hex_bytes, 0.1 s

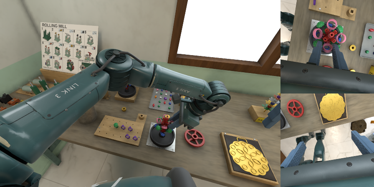R 382 261 169, 0 100 0, 96 0 -27, 110. L 133 428 302, -43 89 14, 27 -1 96, 26. Base. Head 16 41. Camera 547, 0 66 75, 100 0 0

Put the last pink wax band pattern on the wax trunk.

800800800800800800000800800800800800800C39800800800800800
